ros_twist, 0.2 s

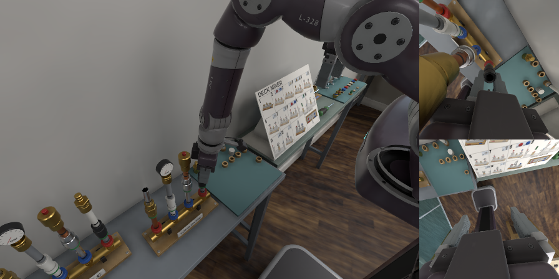R 328 -124 383, 0 0 -100, 0 -100 0, 94. L 449 290 154, 10 8 -99, 64 -77 0, 24. Base. Camera 124 585 677, 54 -53 -65, -69 -72 1

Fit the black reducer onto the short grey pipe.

right_twist: {linear: {x: 0.000, y: 0.000, z: 0.000}, angular: {x: 0.00, y: 0.00, z: 0.00}}
right_gripper: {position: 0.094}
left_twist: {linear: {x: -0.002, y: -0.001, z: 0.002}, angular: {x: 0.00, y: 0.00, z: 0.00}}
left_gripper: {position: 0.000}
cmd_vel: {linear: {x: 0.000, y: 0.000}, angular: {z: 0.00}}
